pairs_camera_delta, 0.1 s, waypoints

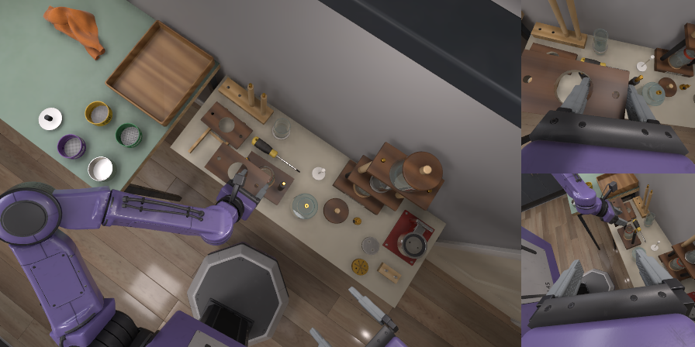R 142 264 548, -52 -43 74, 72 -68 12, 94. L -20 25 830, 39 -45 81, 82 57 -8, 64. Base. Camera 1794, 0 -14 -99

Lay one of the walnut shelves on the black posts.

R: position x=+1 y=+0 z=+0 rotation rx=+0.0 ry=-0.1 rz=+0.0 | L: position x=+69 y=-7 z=+4 rotation rx=+0.3 ry=+0.0 rz=-0.6 grip=-9 | base forward=+0 left=+0 turn_left=+0.0
